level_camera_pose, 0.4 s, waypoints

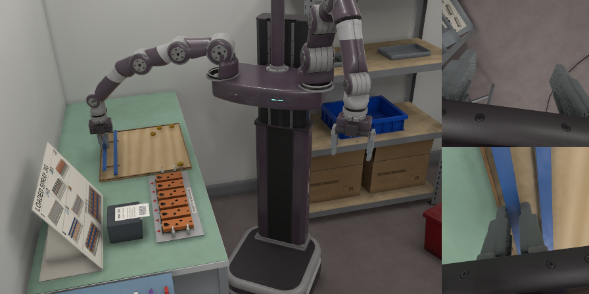R -564 976 1852, 1 100 0, 98 -1 20, 16. L 361 738 1276, 0 100 0, 91 0 -42, 94. Base. Camera 1031, -3 48 88, 100 5 0
R359744713501600500598499520016 L590684569500600500591500458094 B500500500

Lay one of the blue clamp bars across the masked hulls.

R367728702501600500598499520009
